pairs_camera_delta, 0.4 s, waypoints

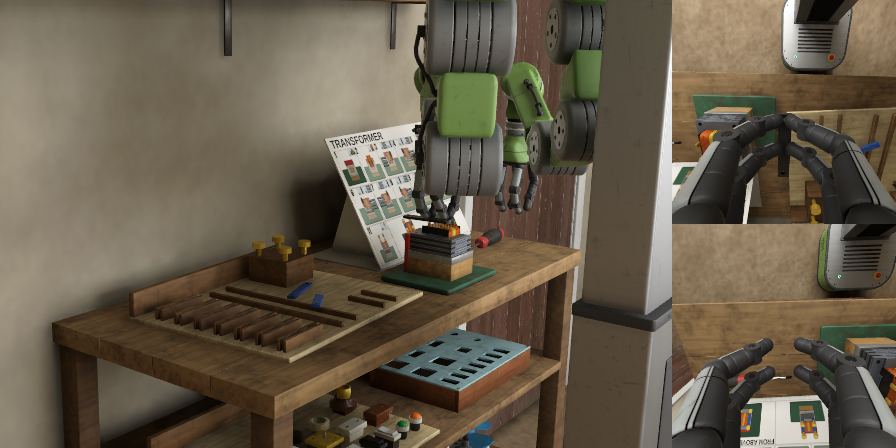R 379 -41 2005, -2 97 23, -60 17 -78, 22, tips 18 -19 147, 18 19 147, -18 19 147, -18 -19 146. L 191 -21 1770, 1 98 21, -60 17 -78, 1, tips 19 8 145, 18 -9 145, -18 -9 146, -18 11 146. Base. Camera 536, 2 -97 -22

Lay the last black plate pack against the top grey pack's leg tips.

R: position x=+1 y=+1 z=+3 rotation rx=-0.3 ry=+0.0 rz=+0.3 grip=+1 thumb thumb_x=+0 thumb_y=-1 thumb_z=+0 index index_x=+0 index_y=+0 index_z=+0 middle middle_x=+0 middle_y=+0 middle_z=+0 ring ring_x=+0 ring_y=-1 ring_z=+0 | L: position x=+1 y=+0 z=+2 rotation rx=-0.2 ry=+0.0 rz=+0.1 grip=-1 thumb thumb_x=+0 thumb_y=-16 thumb_z=-9 index index_x=+0 index_y=+26 index_z=-15 middle middle_x=+0 middle_y=+27 middle_z=-16 ring ring_x=+0 ring_y=-29 ring_z=-17 | base forward=-3 left=-91 turn_left=+0.1
